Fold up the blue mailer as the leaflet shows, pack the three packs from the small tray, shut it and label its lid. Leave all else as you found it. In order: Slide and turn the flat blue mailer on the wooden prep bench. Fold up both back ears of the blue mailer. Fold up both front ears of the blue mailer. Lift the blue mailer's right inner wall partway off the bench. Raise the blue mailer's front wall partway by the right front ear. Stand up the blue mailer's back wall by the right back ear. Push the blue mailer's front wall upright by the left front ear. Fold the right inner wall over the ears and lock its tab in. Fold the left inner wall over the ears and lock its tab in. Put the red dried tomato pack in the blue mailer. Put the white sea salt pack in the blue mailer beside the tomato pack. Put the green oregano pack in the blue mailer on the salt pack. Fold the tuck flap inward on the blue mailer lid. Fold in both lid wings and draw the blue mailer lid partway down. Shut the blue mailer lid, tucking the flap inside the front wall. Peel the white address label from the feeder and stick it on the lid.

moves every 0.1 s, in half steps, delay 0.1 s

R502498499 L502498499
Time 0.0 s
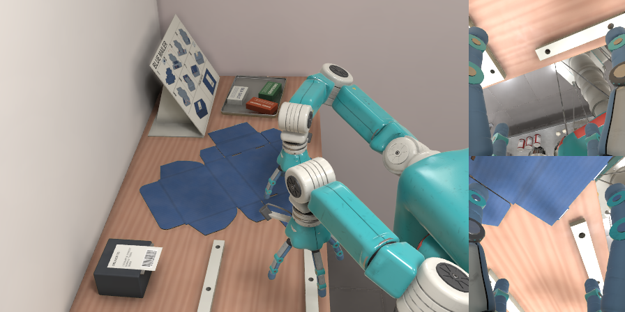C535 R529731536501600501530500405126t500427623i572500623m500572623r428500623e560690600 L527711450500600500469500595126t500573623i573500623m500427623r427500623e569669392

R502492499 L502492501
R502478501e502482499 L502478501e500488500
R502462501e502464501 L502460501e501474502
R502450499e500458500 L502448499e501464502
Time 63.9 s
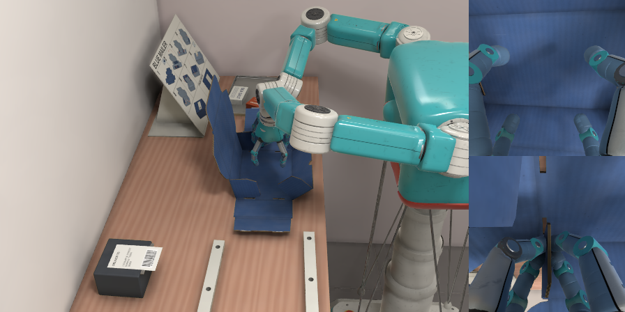C535 R510751622458591504430470435000t500493622i509500622m500507622r491500623e559681683 L517740587500599512561509421092t500553623i552500623m500448623r448500623e537670513

hold
R504508499 L501502502498500501500
R506512498499498496500 L499504504496498501500
R506514498 L497504505494498500500
R504514499 L499500502498500501500
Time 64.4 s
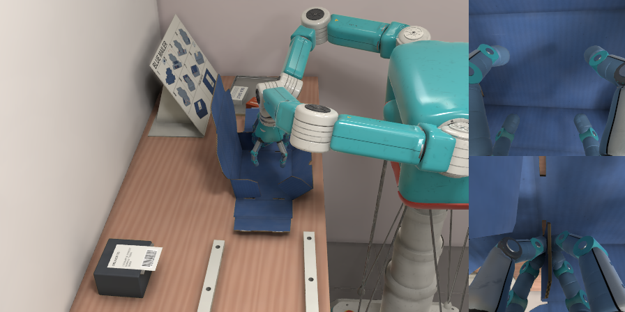C535 R510751621459591503430471435000t500493622i509500622m500507622r491500623e559682683 L516740588500600509562507422092t500553623i552500623m500448623r448500623e537671515

L512484489513506501500
L522466474527512501500
L526456464535514499500
L526456466535514499500
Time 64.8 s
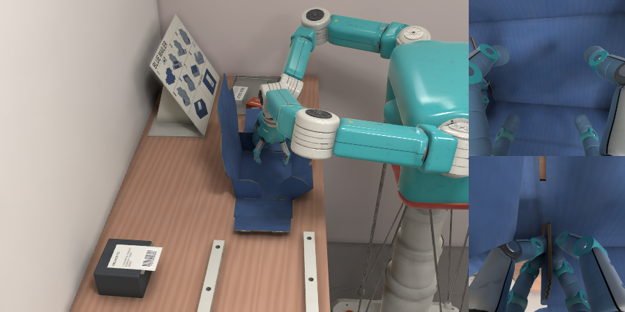C535 R511752621459591503430471435000t500493622i509500622m500507622r491500623e559682683 L519736585500598522557518420092t500553623i552500623m500448623r448500623e537669507

L527460468535514501500
L529464468535516501500
L529474470536514503500e520520410
L530484474534512504500e523524420
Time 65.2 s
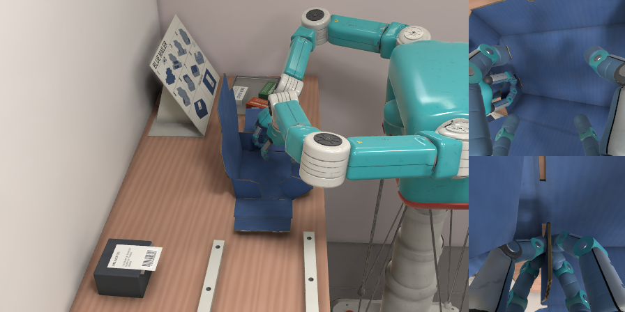C535 R511752621459591503430471435000t500493622i509500622m500507622r491500623e559682683 L526727578503587550547543423092t500553623i552500623m500448623r448500623e540672481

L533496475534512506500e526536423
R500508500 L533504475536512505500e529544427
L533508475536512505500e532544434
L533510477536510505500e535550437
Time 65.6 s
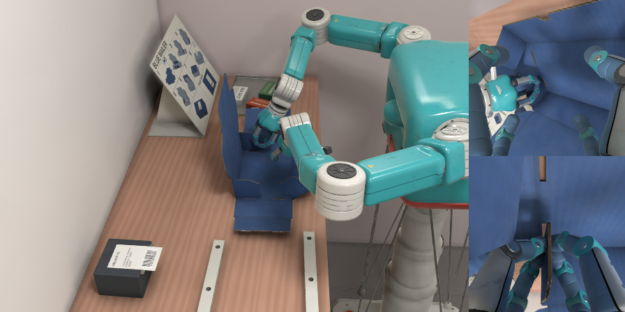C535 R511752621459591503430471435000t500493622i509500622m500507622r491500623e559682683 L533727573505570571538564434092t500553623i552500623m500448623r448500623e547680465

L533512477537510507500
L527512478535510507500
L505514486530506503500
L480514493525502500500
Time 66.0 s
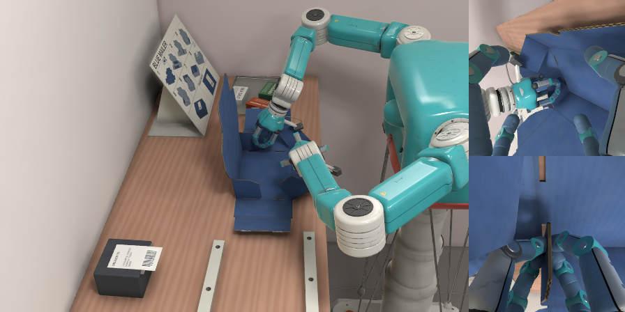C535 R511752621459591503430471435000t500493623i509500622m500507622r491500623e559682683 L539730569507553585531580448092t500553623i552500623m500448623r448500623e553690456

L464504495522500496500
L457492493523500492500
L453488494526498487500
Rt500511493i486499491m500485491r516499490 L451492494526494481500
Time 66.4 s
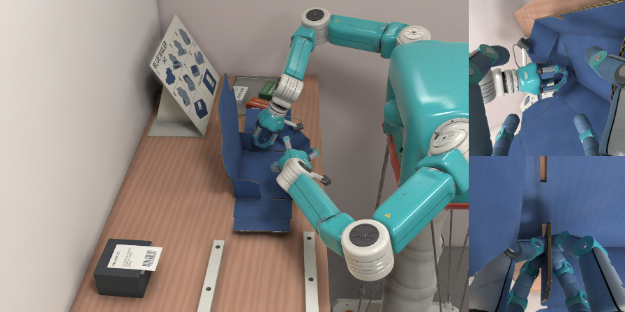C535 R511752621459591503430471435000t500493623i509500622m500507622r491500623e559682683 L530729568509534594537586465092t500552623i552500623m500448623r448500623e559708454

L450498492523494478500
L449502493523494476500e507552521
L449506495521494476500
L454510497517496477500
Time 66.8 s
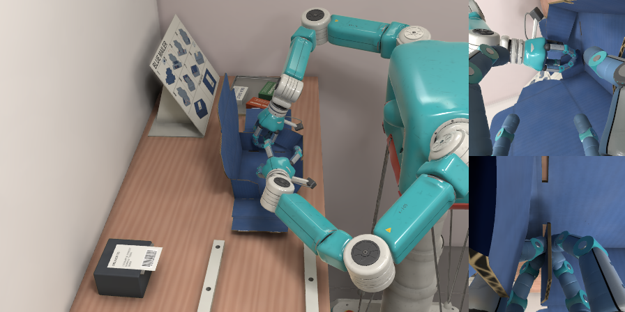C535 R511752621459591503430471435000t500493622i509500622m500507622r491500622e559683683 L519729566508516598553583482091t500552623i552500623m500448623r448500623e561719458

L461514500510496477500
L469518502507498480500t500502500e501534529
L482518503503498487500e502528522
L493518504500500492500
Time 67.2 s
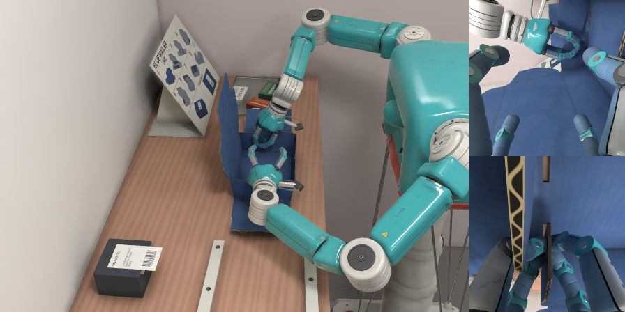C535 R511752621459591503430471435000t500493622i509500622m500507622r491500622e559682683 L513731566508508599565575489090t500551623i552500623m500448623r448500623e560724462

L499518504
L502520506t500506499
L502520506498500501500t500508499r497500499
Lr495500499
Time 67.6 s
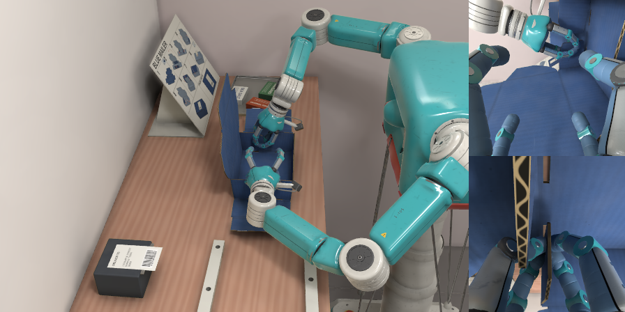C535 R511752621459591503430471435000t500493622i509500622m500507622r491500622e559683683 L512732567508508599567574489086t500547623i552500623m500448623r453500624e560726464

Lt500511499r492500499
Lt500512498r491500499
Ri486499491r516499491 Lt500513498r490500499
Lt500514498r489500499
L504518499t500514498r488500499
Lt500514498r489500498
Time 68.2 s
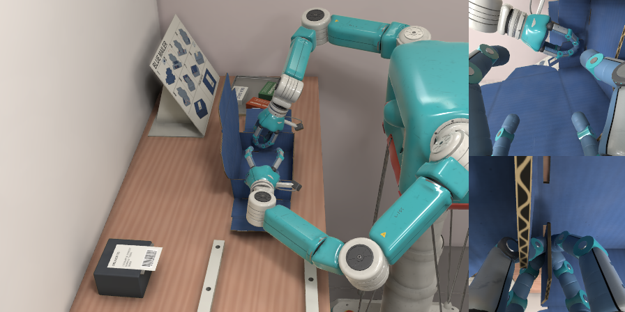C535 R511752621459591503430471435000t500493622i509500622m500507622r491500622e559683683 L512732567508508599567574489088t500549623i552500623m500448623r450500624e560726464

Lt500514498r490500498
Rt500509495i488499493m500487493r514499493 Lt500515498
R498492501499502496500t500504498i495500497m500494497r506500497 Lr491500498
R496478501499504496500t500499500i501500500m500501500r499500500 Lt500515498
